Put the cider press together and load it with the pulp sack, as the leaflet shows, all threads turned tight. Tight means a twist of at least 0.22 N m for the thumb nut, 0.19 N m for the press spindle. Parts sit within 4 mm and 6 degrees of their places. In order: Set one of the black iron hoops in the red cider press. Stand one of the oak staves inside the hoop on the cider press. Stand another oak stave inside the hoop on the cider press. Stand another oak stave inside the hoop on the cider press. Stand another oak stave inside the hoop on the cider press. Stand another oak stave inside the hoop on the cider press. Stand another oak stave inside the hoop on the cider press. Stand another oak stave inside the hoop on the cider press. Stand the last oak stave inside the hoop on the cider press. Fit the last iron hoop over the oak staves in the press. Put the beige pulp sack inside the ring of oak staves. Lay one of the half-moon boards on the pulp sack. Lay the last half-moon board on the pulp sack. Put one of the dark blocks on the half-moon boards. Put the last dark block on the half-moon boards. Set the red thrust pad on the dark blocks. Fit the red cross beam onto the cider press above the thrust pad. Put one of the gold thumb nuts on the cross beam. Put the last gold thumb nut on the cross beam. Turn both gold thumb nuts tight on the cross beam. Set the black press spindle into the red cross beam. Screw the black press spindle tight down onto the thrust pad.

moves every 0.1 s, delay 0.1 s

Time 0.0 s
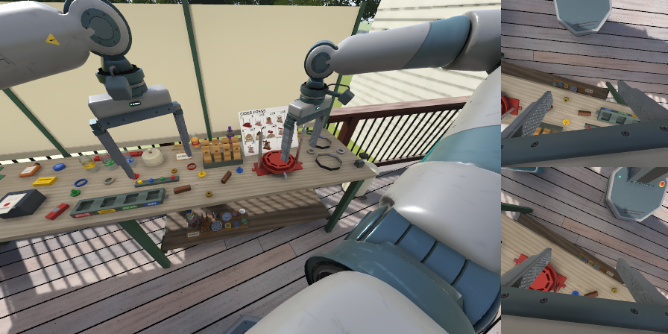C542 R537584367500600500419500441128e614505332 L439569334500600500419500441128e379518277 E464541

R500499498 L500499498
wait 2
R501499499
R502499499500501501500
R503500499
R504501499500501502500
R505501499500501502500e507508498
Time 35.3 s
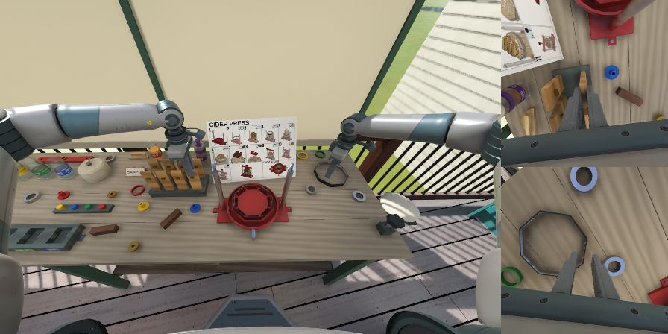C547 R589648382500600500435500424028e629547314 L435631368500600500501500400011e368546318 E499546

L522437493500488500500e514465506
L542448488500477500500
L560466482500467501500
L572482479499460500500
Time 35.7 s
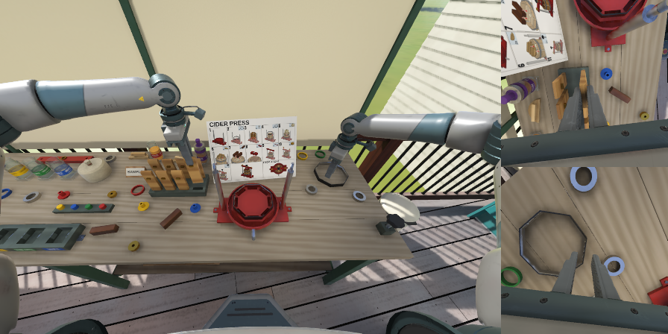C547 R589648382500600500435500424028e630547314 L440610367500600500512500401011e370536319 E499546

L578491477499457500500
L580495476500455499500e559486530
L580495476500455500500e563485528
L580495475501455500500e566484525
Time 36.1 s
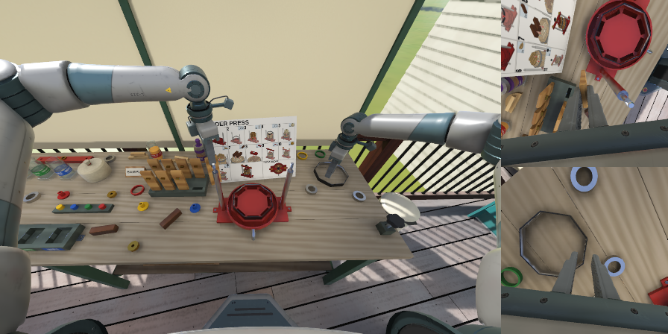C547 R589648382500600500435500424028e629547314 L464606361499600500554500416011e386530328 E499546

L580496475500455499500e569487522
L579496476500455499500e571487518
R499499499 L578496477500455499500
L573497478500457499500
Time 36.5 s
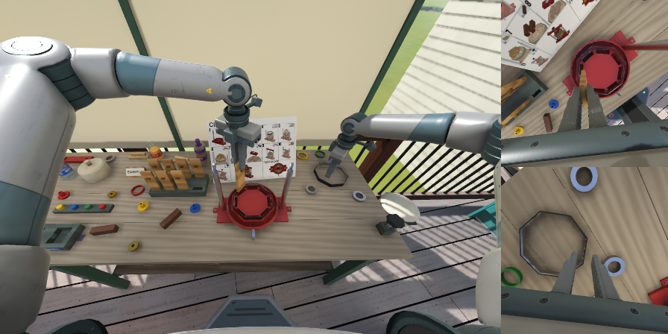C547 R589648382500600500435500424028e629547314 L490605353499600500588500452011e408524335 E499546

L564503480501463500500
L548510484501472500500
L529515490501483499500
L513516495500491499500
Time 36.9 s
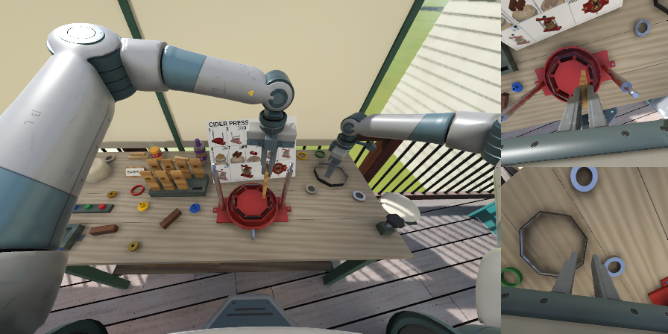C547 R589648382500600500435500424028e629547314 L511605347499600500600501493011e429521338 E499546

hold
hold
hold
hold
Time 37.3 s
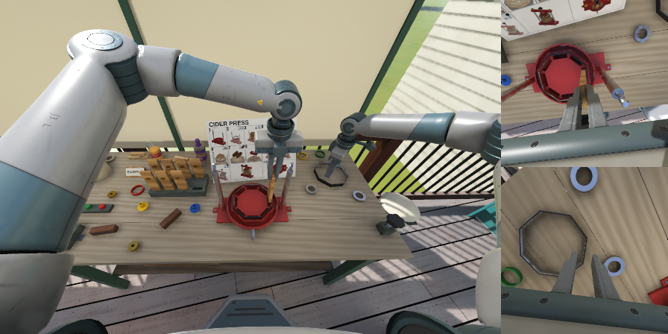C547 R589648382500600500435500424028e629547314 L515610346500600500600500501011e432524339 E499546

L499504498
L499511498
L498519498
L498525499
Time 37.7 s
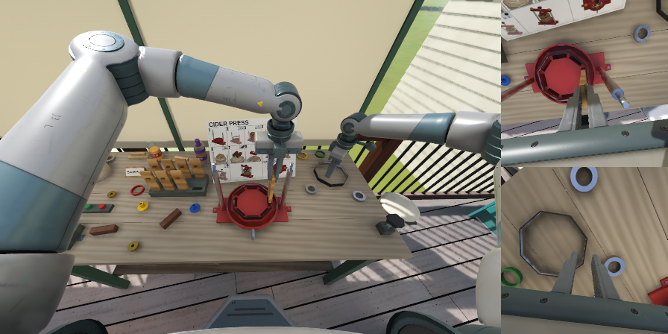C547 R589648382500600500435500424028e629547314 L515611346500600500600500501011e432524339 E499546

L499528499
L499528499
L499523499
L499524497500500499500
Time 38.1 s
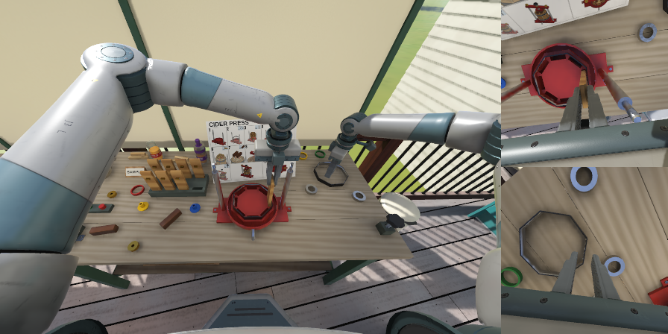C547 R589648382500600500435500424028e629547314 L515617346499600500600501501012e433528340 E499546

L499520497
hold
hold
hold
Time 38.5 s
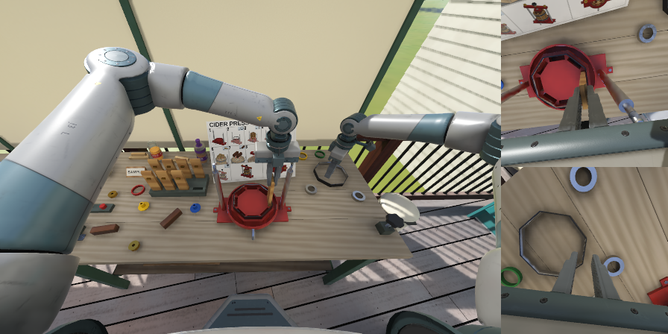C547 R589648383500600500435500424028e629548315 L515619347500600501600500501012e433530341 E499546

hold
L498520496
L498517496
L498513496
L498507496
L498501496
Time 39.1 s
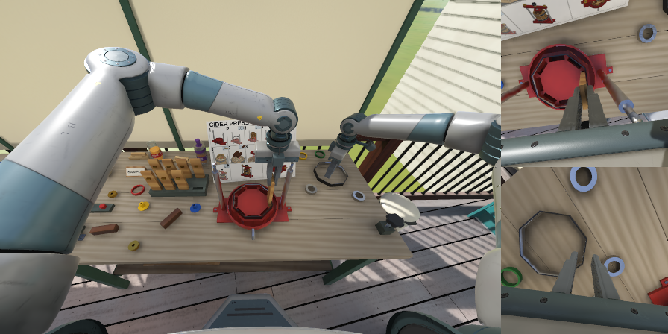C547 R589648383500600500435500424028e629548315 L515619347500600500600500501012e434530341 E499546

L498496496
L498492496
L498490497
hold
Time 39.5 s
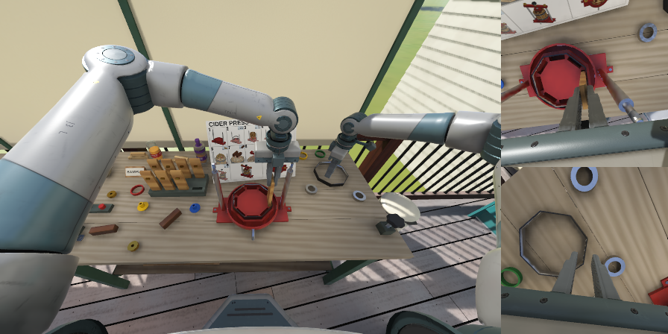C547 R589648382500600500435500424028e629547314 L515618346500600500600500501012e433529340 E499546

hold
hold
hold
hold
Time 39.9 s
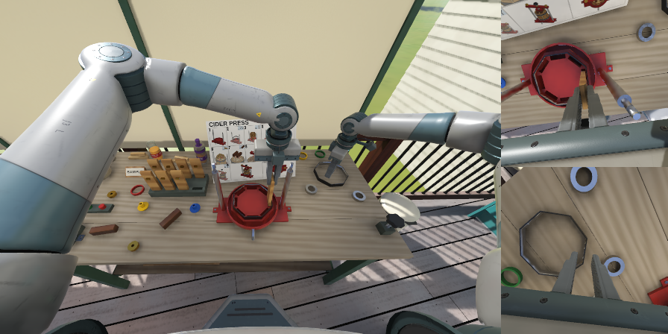C547 R589648382500600500435500424028e629547314 L515617346500600500600500501012e433528340 E499546

hold
hold
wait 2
L498500498502500499500
L498501498503501499500
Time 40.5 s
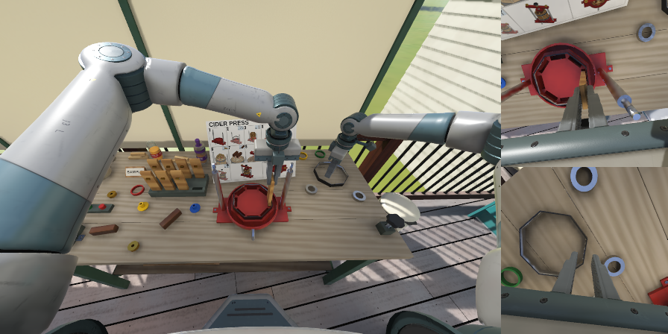C547 R589648382500600500435500424028e629547314 L515617346500600500600500501011e432528340 E499546

L498501498503501499500
hold
hold
hold
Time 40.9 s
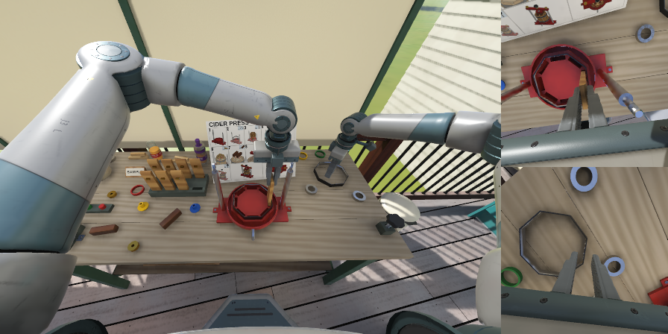C547 R589648382500600500435500424028e629547314 L515617345501600503600499500011e432528340 E499546

L499505499
L499512500
L499519500e504510502
L500521500e504513503
L499519499e504510502
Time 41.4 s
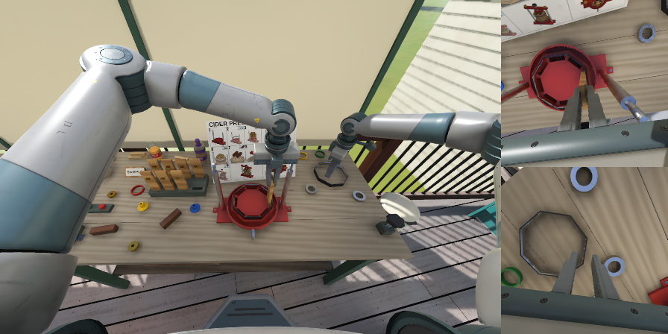C547 R589648382500600500435500424028e629547314 L515620346501600503600499500012e432529340 E499546

L499514498e503510502
L499508498
hold
L499503499501500500500
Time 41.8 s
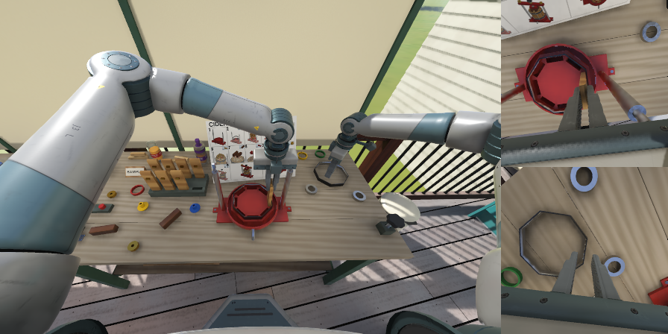C547 R589648382500600500435500424028e629547314 L515625346501600503600499500011e433531341 E499546

hold
hold
hold
L499499499500500500500
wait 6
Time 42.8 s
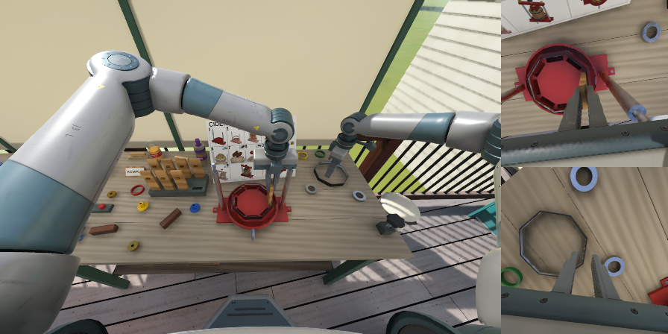C547 R589648382500600500435500424028e629547314 L515625346501600503600499501011e433531341 E499546

hold
L499500499500500500515
L499501499
L499502499
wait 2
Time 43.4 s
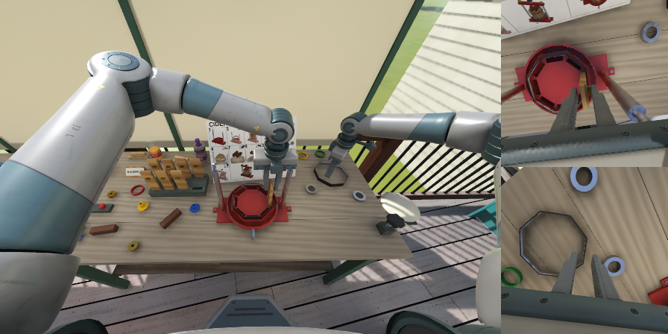C547 R589648382500600500435500424028e629547314 L515625346501600503600499501026e433532341 E499546

hold
L498500499
L498492499
L498479499
L499457499501500500500
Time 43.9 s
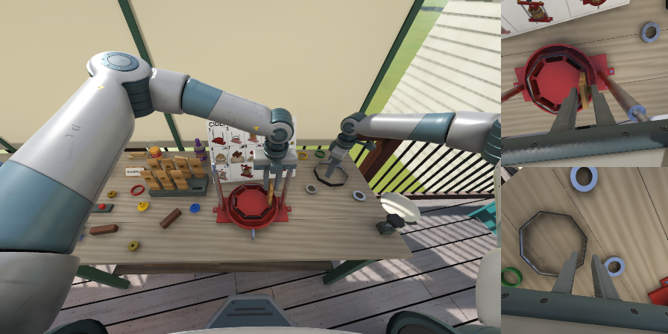C547 R589648382500600500435500424028e629547314 L515625346501600503600499501026e433532341 E499546

L495441500501502500500
L480441506500511500500
L463454513500522501503
L445477522499533501500
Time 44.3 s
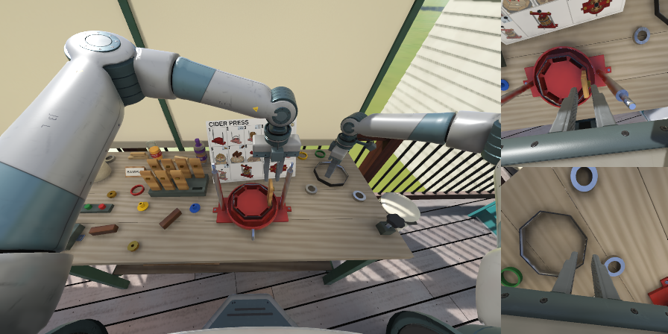C547 R589648382500600500435500424028e629547314 L513610346501600504600499498026e429523338 E499546

L433496528499540502500
L426509531499543502500
L424514530500544502500e438522489
L423515527500543501500e438520485
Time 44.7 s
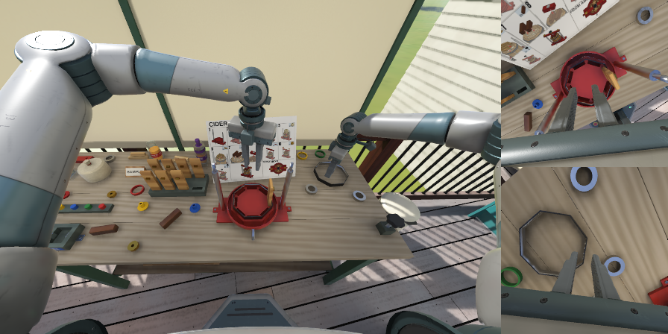C547 R589648382500600500435500424028e629547314 L495605355501600502591500459029e411524336 E499546

L422515523500542501503
L421516520500540501500
L419516517500538501500
L419516513500535501500
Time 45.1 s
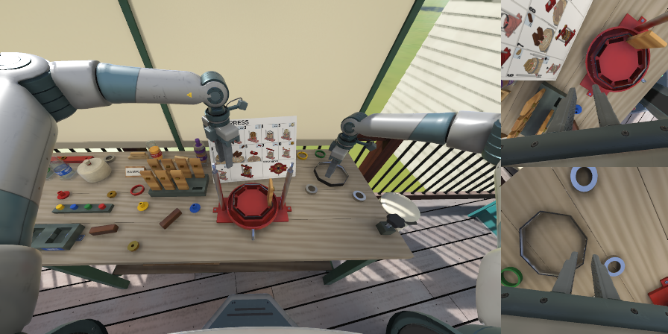C547 R589648382500600500435500424028e629547314 L470610364501600501563500422032e391531331 E499546

L418516510500533501500
L418515506500530501500e449514467
L420515503500528501500
L427513501500524501500
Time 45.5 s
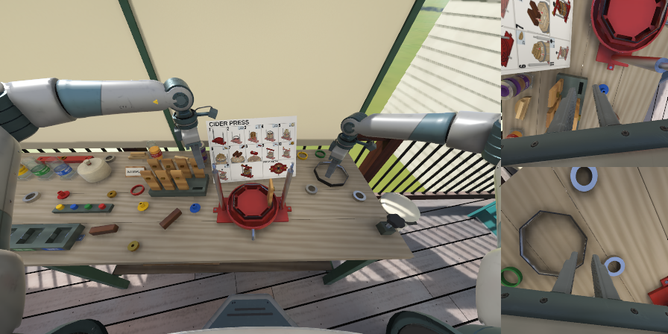C547 R589648382500600500435500424028e629547314 L444616368501600500530500405032e373537321 E499546

L438511499500521501503
L454508499500515501500
L469505499500510501500
L483502499
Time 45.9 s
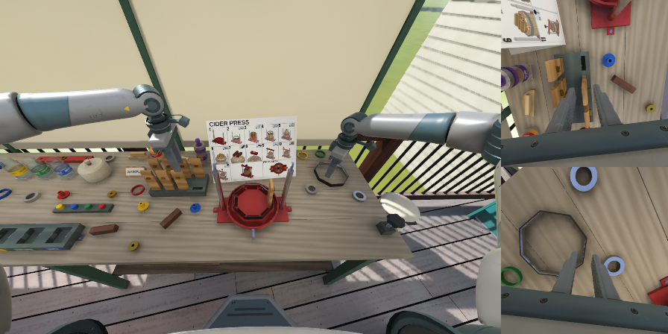C547 R589648382500600500435500424028e630547314 L423620368501600500506500400035e360540311 E499546

L493501499500503501500
L498500499
hold
hold
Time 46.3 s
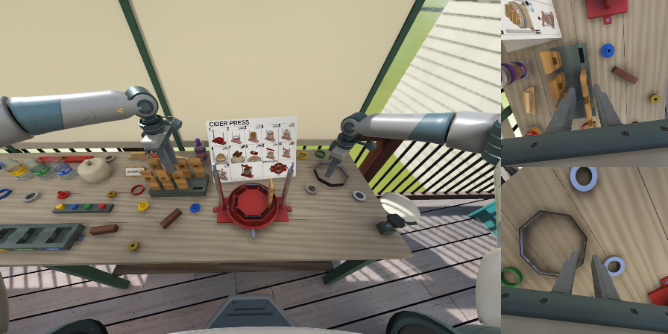C547 R589648382500600500435500424028e630547314 L419620368500600500501500400035e358541309 E499546

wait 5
L501499499
hold
hold
hold
L500500499
L500505499
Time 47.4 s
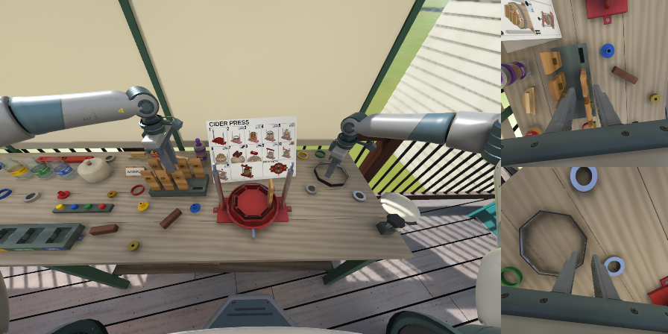C547 R589648382500600500435500424028e629547314 L419621368500600500501500400035e359541309 E499546

L501512499
L501521499
L500526499
L499525499e503509504
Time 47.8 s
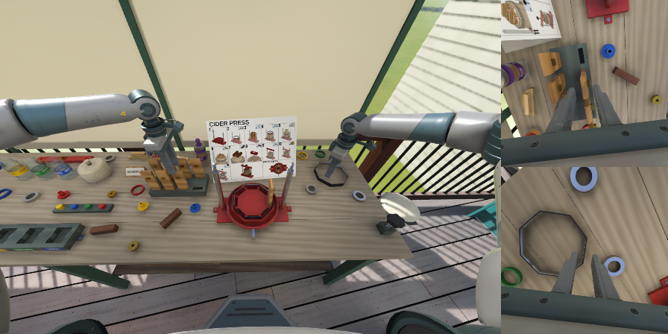C547 R589648382500600500435500424028e629547314 L419624369500600500501500400035e359543310 E499546

L500520499e502509503
L500512499e503503503
Le502502502
hold
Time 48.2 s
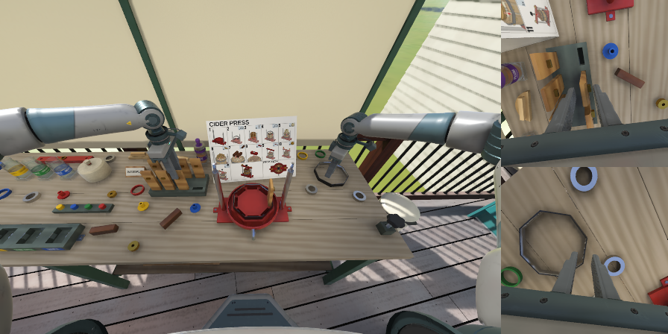C547 R589648382500600500435500424028e630547314 L419631368500600500501500400035e359546311 E499546

hold
hold
hold
L500499499500500500465
hold
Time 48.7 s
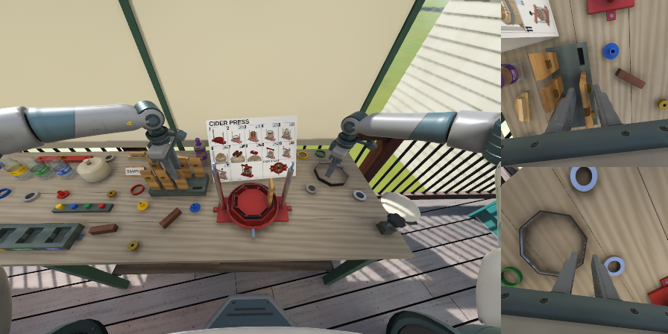C547 R589647382500600500435500424028e630547314 L419631369500600500501500400035e359545311 E499546

hold
hold
L500494498
L500485498
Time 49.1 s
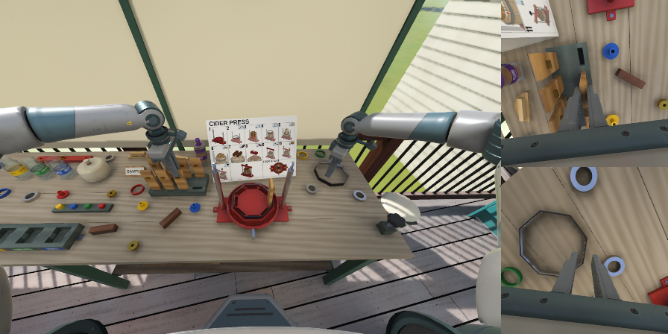C547 R589647382500600500435500424028e630547314 L419631369500600500501500400011e359545311 E499546

L500469499
L500450499
L508439498500494500500
L522437496500483500500
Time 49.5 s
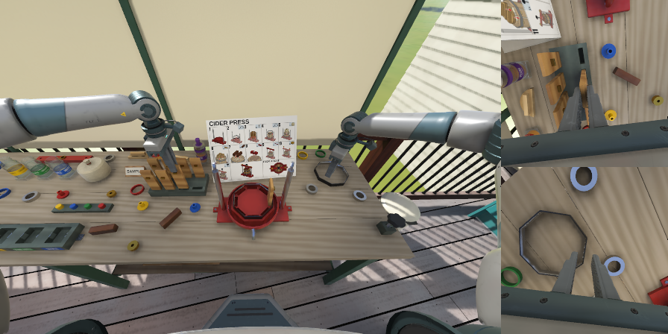C547 R589647382500600500435500424028e630547314 L419621369500600500501500400011e359542310 E499546

L541449494500469500500
L558468493500457500500e533476526
L569484491499449500500e541480532
L575493491500444499500e548483535
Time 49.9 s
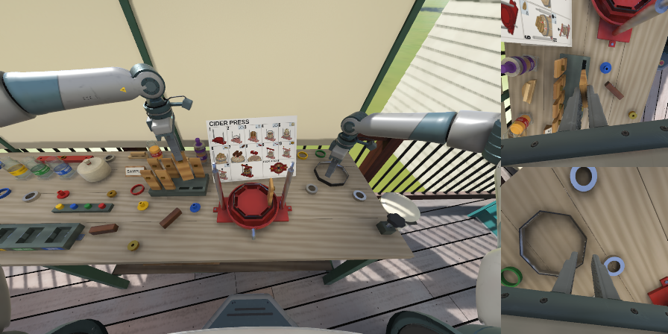C547 R589647382500600500435500424028e630547314 L430606367500600500528500404011e364533313 E499546

L577495490500442499500e552483534
L578495489500441499500
L579495489500440499500
L580496489500439500500
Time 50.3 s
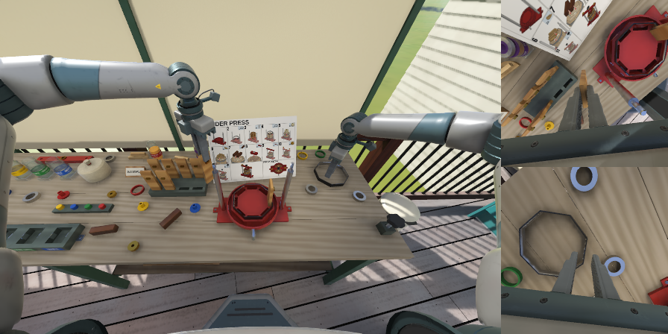C547 R589648382500600500435500424028e629547314 L457605364500600500583500445011e380527324 E499546

L581496490500439500500
L581496489500439500500
L579495490501440499500e572484518
L576495489501442499500e571483513
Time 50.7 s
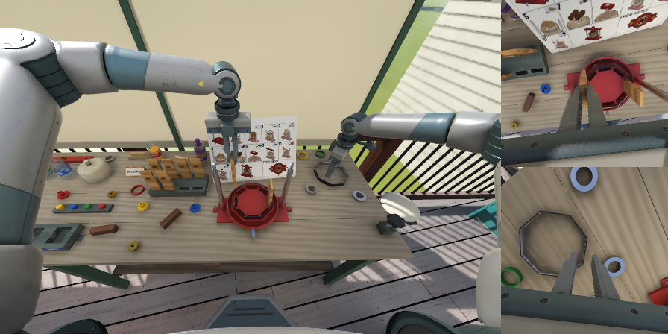C547 R589648382500600500435500424028e629547314 L483604361499600499600501509011e401522333 E499546

L569498490501446499500
L558504492500455499500
L543511494500466499500
L525516496500479499500
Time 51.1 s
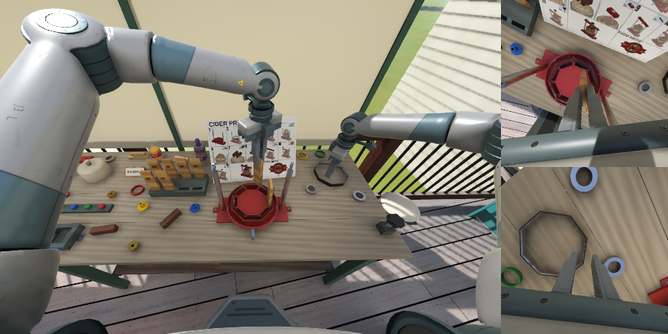C547 R589648382500600500435500424028e629547314 L505604358500600500579500562011e423517336 E499546

L511515497
L503510498
hold
hold
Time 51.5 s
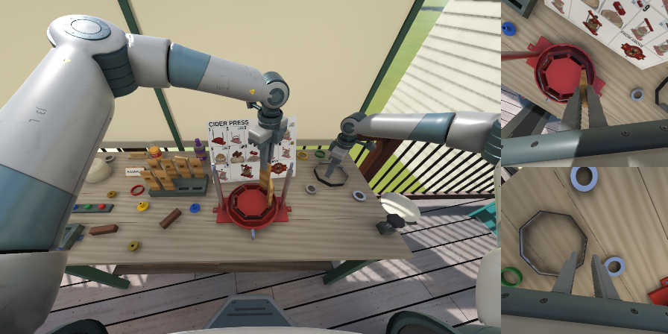C547 R589648382500600500435500424028e629547314 L510609358500600500570500572011e429519337 E499546

hold
hold
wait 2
L497499499
hold
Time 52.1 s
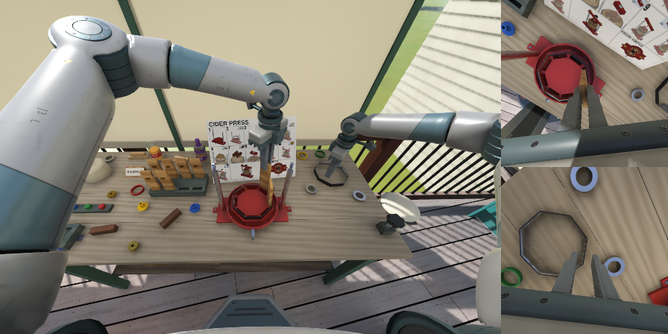C547 R589648382500600500435500424028e629547314 L510609358500600500570500572011e429519337 E499546

hold
hold
hold
L499504499
L499510499
